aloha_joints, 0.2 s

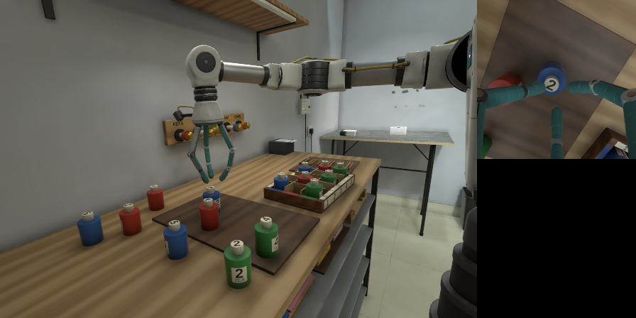R joints 96 -5 -83 56 -94 96 -29, 572 190 109, -1 -1 -100, 0 -100 1, 33, tips 0 -23 200, 20 12 200, -20 12 200. Torso joints 277. Base. Camera 104 604 303, 65 -72 -23, -75 -66 -5
[1.670, -0.095, -1.451, 0.975, -1.637, 1.681, -0.499, 0.19, 0.000, -0.023, 0.200, 0.020, 0.012, 0.200, -0.020, 0.012, 0.200, 0.277, 0.000, 0.000, 0.000]

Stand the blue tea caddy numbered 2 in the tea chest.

[1.671, -0.115, -1.452, 0.947, -1.643, 1.670, -0.508, 0.19, 0.000, -0.023, 0.200, 0.020, 0.011, 0.200, -0.020, 0.012, 0.200, 0.277, 0.000, 0.000, 0.000]
